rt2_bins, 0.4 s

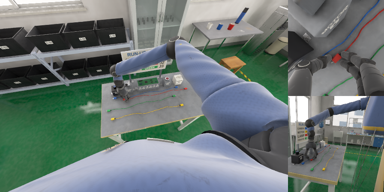R 651 150 29, -1 0 -100, -65 -76 0, 26, tips 0 -25 177, 15 24 178, -15 23 178. Camera 127 -8 883, 53 -5 -85, -9 -100 0

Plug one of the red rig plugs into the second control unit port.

0 128 128 126 128 128 128 226 128 132 128 128 124 128 128 124 128
